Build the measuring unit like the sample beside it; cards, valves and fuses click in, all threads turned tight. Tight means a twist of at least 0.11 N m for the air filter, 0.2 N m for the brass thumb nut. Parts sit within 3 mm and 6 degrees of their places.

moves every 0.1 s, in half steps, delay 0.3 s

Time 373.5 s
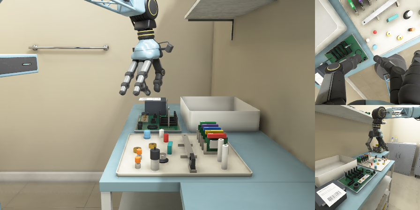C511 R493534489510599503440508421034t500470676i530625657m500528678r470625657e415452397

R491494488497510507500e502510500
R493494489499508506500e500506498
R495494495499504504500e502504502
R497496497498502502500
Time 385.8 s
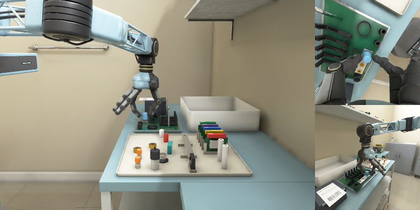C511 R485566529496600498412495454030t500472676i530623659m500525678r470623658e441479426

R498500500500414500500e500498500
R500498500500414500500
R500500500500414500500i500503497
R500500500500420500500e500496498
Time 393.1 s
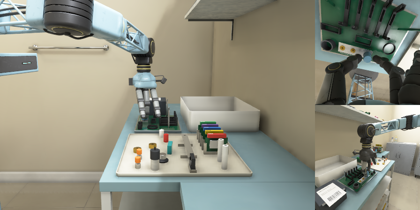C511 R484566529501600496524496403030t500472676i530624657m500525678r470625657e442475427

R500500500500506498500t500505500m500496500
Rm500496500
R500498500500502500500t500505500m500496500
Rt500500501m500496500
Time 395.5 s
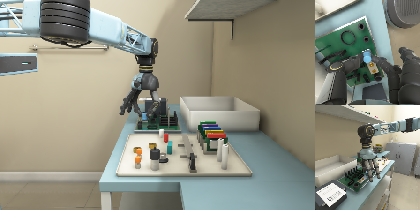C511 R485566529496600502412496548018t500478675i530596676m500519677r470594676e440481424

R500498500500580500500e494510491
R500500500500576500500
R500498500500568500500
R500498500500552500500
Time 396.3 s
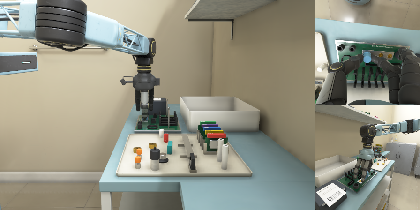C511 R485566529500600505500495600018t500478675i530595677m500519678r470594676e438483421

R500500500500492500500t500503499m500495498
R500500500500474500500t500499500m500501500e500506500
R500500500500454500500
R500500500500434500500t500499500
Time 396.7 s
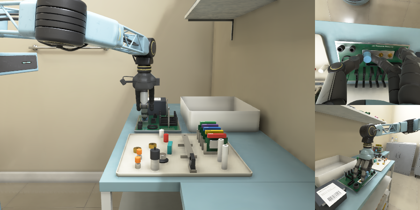C511 R485566529500600505499495600018t500478676i530595677m500519678r470594676e438483421

R500500500500422500500t500499500m500501500e503494503
R500500500500420500500t500498500i500504498m500502500r500504498
R500500502500420500500t500496500m500504500
R500498502500418500500t500497500m500503500e507496511
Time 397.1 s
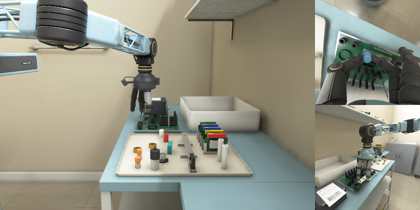C511 R485566529498600504461495592022t500476676i530595677m500521678r470594676e438483422

R498498500500418498500i500512493r500511494
R500500500500418498500i500516490r500518490
R500500500500418500500i500516490r500516491e503496505
R500500500500418500500i500514490r500515490
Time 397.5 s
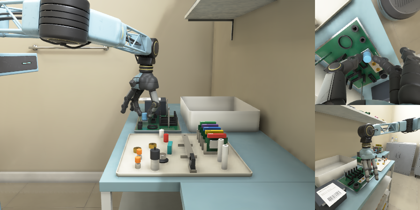C511 R485566529496600502411495546029t500473676i530601673m500525678r470600673e440481424

R500500498500418500500i500511492m500501500r500510492
R500500500500418500500i500507494r500508494e506494507
R498500502500420500500i500504497
R498500500500418500500i500502498r500502498
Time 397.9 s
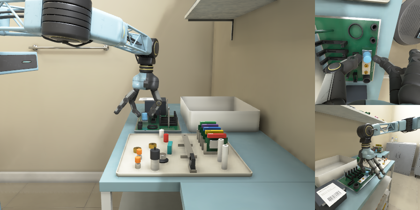C511 R485566529496600499401496486029t500473676i530621661m500525678r470620661e441479425

R500496500500416498500
R498500500500414500500
R500500500500414500500e502502500
R500500500500414500500
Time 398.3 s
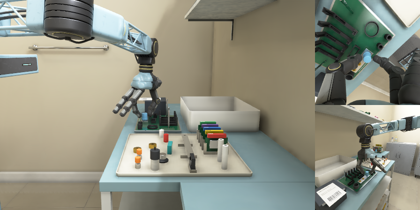C511 R485566529497600497428496431030t500473676i530624658m500526678r470624657e442477427

R500500498502416500500e500498498
R498500500502420500500
R500500500500430500500e499498496
R500500500500448498500
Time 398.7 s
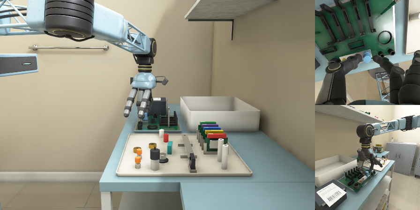C511 R485566529499600496484496401030t500473676i530625657m500526678r470624657e442476427

R500500500500474500500
R500498498500494500500
R500500500
hold
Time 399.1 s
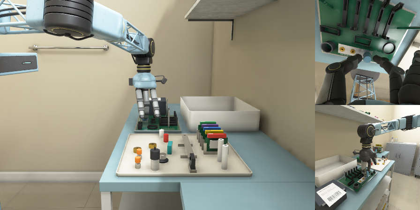C511 R485566529501600496523496403030t500473676i530625657m500526678r470624657e441475427

R498500500500502500500t500503500m500497500
R500500500500504500500t500505500m500495500
R500500500500506500500t500505500
Rt500505500m500495500
Rt500499500m500495500
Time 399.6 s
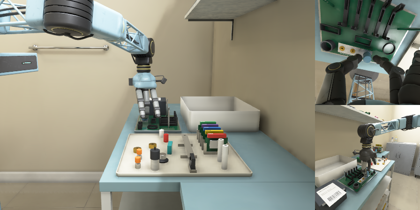C511 R485566529501600496522496403029t500473676i530625657m500525678r470624657e441475427

Rt500501500m500499500
R500500500500510500500t500505498i500498502m500494497r500498502
R500500500500532500500t500509497i500493506m500489496r500495505
R500500500500554500500t500511496m500486494r500493506e500506498
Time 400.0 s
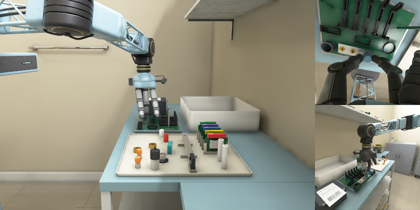C511 R485566529501600496519496402021t500476676i530625657m500520679r470624657e442475427

R500498500500574500500i500492506m500487495r500492506
R500498500500584500500i500492506m500486495r500492506e500510500
R500498500500586500500i500492506m500487495r500492506
R500498500500586500500i500492505r500492505e500508500
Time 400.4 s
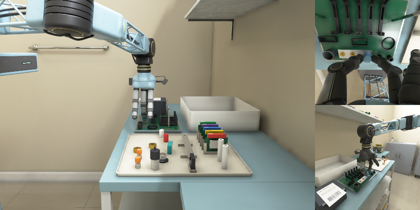C511 R485567529500600496490496401018t500478676i530619662m500519677r470619662e442476427

R500498500500586502500i500492505r500492505
R500498500500584502500i500492505r500492505e497512495
R500498500500582500500i500492505r500492505
R500498500500582500500i500493503r500492504e497506495
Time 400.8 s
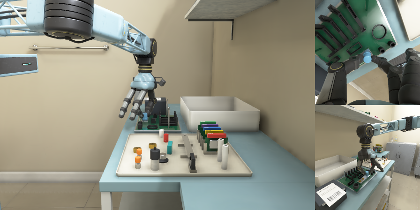C511 R485567529497600497432496427018t500478676i530608669m500519677r470608669e442478427

R500498500500582500500
R500498500500582500500i500497501e497508495
R500498498500582500500i500496502r500497501
R500498498500582502500e494512491
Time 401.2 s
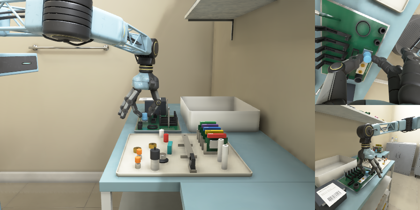C511 R485567529496600500401496488018t500478676i530598675m500519677r470598675e441480425

R500498500500582502500
R500498500500582500500e494510491
R500498500500582500500
R500498500500582500500
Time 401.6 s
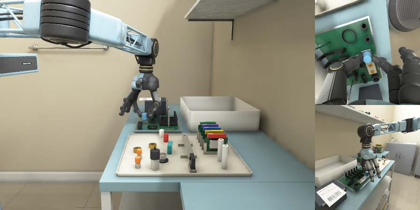C511 R485567529496600502409495540018t500478676i530595676m500519677r470595676e440481424

R498498500500580500500e497502495
R500498500500578500500
R500498500500572502500e497508495
R498498500500564502500
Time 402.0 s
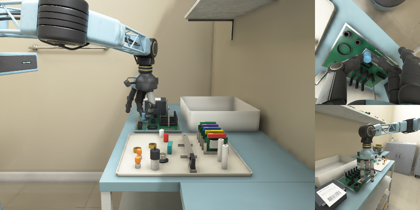C511 R485567529498600504455496589018t500478676i530594677m500519677r470595676e439482422

R498498500500544500500
hold
hold
R500498500t500509497m500488496
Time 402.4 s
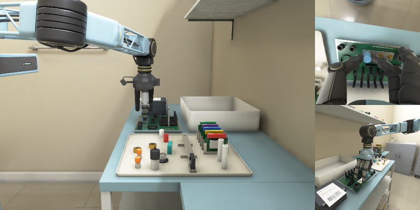C511 R485567529500600505500495600018t500478676i530594677m500519677r470595676e438483421

R500498500500492500500t500504499m500495498
R500498500500474500500t500499500m500500499e500506502
R500498500500454500500m500501500
R498500500500436500500t500499500
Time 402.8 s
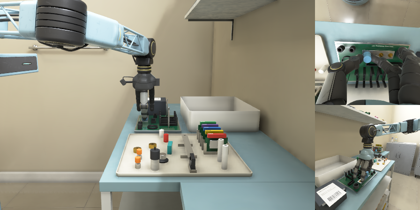C511 R485567529500600505499495600019t500477676i530594677m500519678r470595676e438483421

R498500500500422500500m500501500e503492503
R500500500500418500500t500498500m500502500
R502500502500418500500t500497500m500503500e503500505
R500500502500418500500
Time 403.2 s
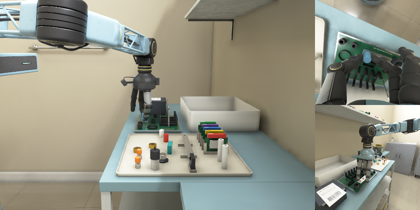C511 R484567529498600504455495589022t500476676i530594677m500521678r470595676e439482422

R500500500500418500500i500515492m500502500r500514493
R500500500500420500500i500519489m500502500r500520489e506492509
R500498500500420500500i500519488r500519488
R500500500500418498500i500515489r500515489e503498505
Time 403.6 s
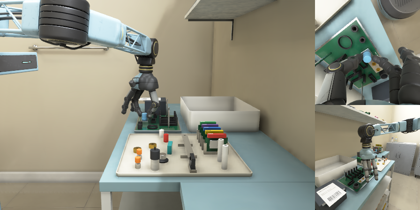C511 R485567529496600502412495547028t500473676i530598675m500524678r470598675e440481424

R500498500500418498500i500511492r500511491
R498500500500418500500i500508494
R500500500500418500500i500505496r500504497e503496505
R500500500500418500500
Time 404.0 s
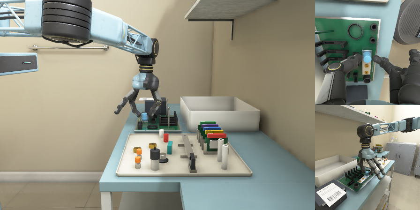C511 R485567529496600499401496488029t500473676i530620661m500525678r470621660e441480425

R498500500500416500500
R498500500500416500500e503490505
R500500500500414500500
R500498500502414500500e500494498
